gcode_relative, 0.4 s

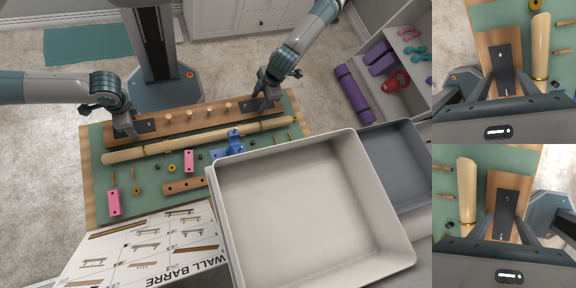R 499 -137 45, 0 -1 -100, -100 0 0, 69. L 497 375 46, 0 0 -100, 100 0 0, 69. Base. Camera 838 16 772, -27 18 -95, 25 96 11

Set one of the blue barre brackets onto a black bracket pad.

T1 G91 G1 X0.1 Y0.3 Z26.1
T2 G91 G1 X0.2 Y0.3 Z26.3
